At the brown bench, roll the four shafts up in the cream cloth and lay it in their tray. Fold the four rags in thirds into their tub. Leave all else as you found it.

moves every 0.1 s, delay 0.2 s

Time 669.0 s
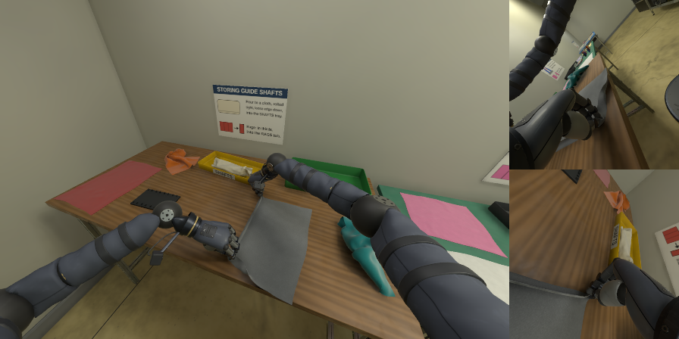C534 R505628392518598509422509562000t508547623i520546624m501554627r488547622l472549609e566574313 L479628323531595510407528525000t514453621i521441626m503447625r487451622l472448610e384597276 E500534

Rt510523488i500489494m503489494r500502500l500502500 Lt504483491i499517493m502506496r500498500l500499500
Rt508507496i500500499m502497497r499507500l499506500 Lt502496499i500509497m501501499r500494500l500495500
Rt507491501i502510501m502504498r500506499l500511501 Lt501509503i500502499m501496500r500490500l499491500
R501500500t507487502i502513502m501506499r500510500l500508500 Lt500513503i499500499m500495500r500493500l500493500
Rt508486503i502514502m501504498l500506500 Lt500514503r500495500l500495500
Rt506490502i501510501m501502499l501503500
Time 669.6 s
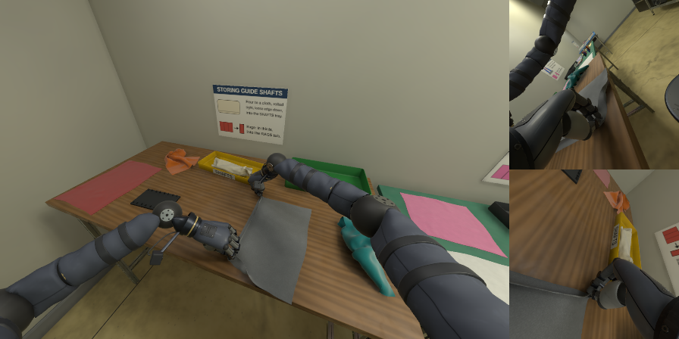C534 R505628392518598509422509562000t511541623i521553625m503558626r488554621l472558610e566574313 L479628323531595510407528525002t515459623i521443625m504443625r487442622l472441610e384597276 E500534

Rt501497501i501502500 Lt500502500
Rt499499500i500501500m500502500r500503500l501503500 Lt500501500i500498500m500498500r500498500l500497500
Rt498498500i500502500m500504501r500505500l500505500 Lt500503500i500495501m500495500r500495500l500495500
Lm500496500
Rm500502500 Li500497500
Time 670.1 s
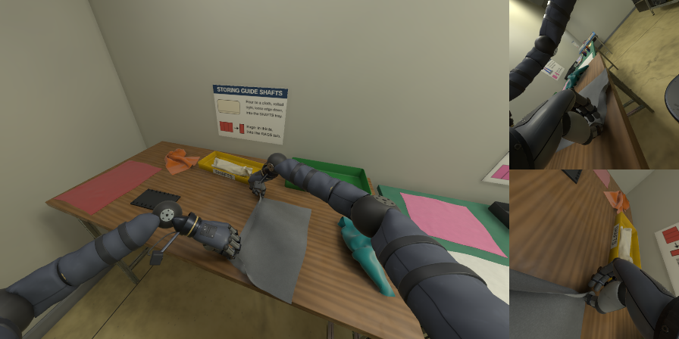C534 R505628392518598509422509562015t515532625i521562625m504562625r488562622l473563609e566574313 L479628323531595510407528525013t515468624i521440625m504439625r487439622l472436610e384597276 E500534

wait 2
Lt500501500i500498500m500499500r500499500l500499500
Rt500495500i499504500m500505500r500505500l500505500 Lt500505500i500495500m500495500r500495500l500495500
Lr500496500
Ri500504500 Lr500497500
Rr500501500
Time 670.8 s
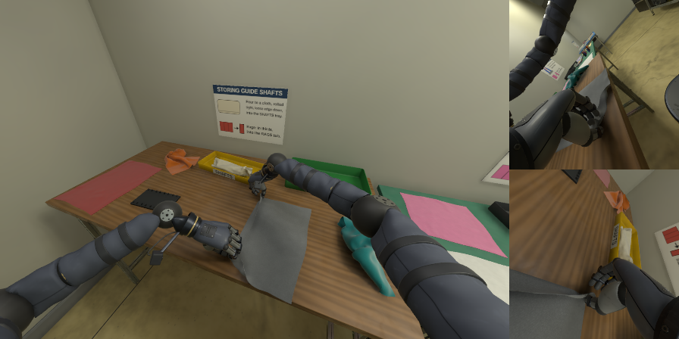C534 R505628392518598509422509562020t515530625i521565625m504565625r487565622l472567610e566574313 L479628323531595510407528525021t515471624i521435625m504435625r487434622l472432610e384597276 E500534

R499500500
hold
R500497500 L499497500
R500493501e501492501 L499493500
R499490501 L498490501
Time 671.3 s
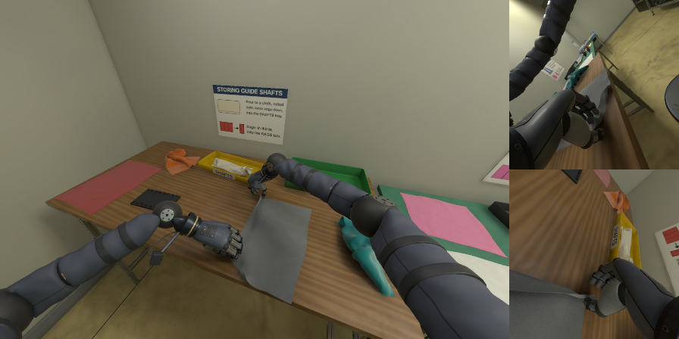C534 R505628392518598509422509562028t515526625i521569626m504568625r487569622l472571610e566574313 L479628323531595510407528525028t514475624i521432625m504432625r487431622l472429610e384597275 E500534

R498490500 L498490501
R498490500 L498490501
R499490500 L498490501
R499486500 L498487501
R499482499 L498482500
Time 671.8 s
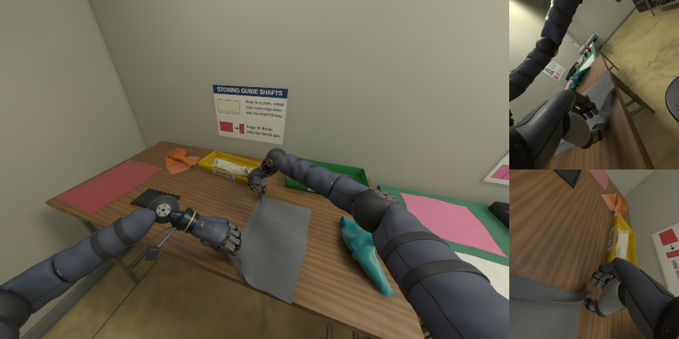C534 R504623393518598509422509562028t515526625i521569626m504568625r487569622l472571610e566570314 L478623323531595510407528525028t514475624i521432625m504432625r487431622l472429610e383595276 E500534

R499479498 L498479500
R500479498 L498479500e497489505
R500478498 L498478501
R500478498 L498478501
R500484499 L498485501
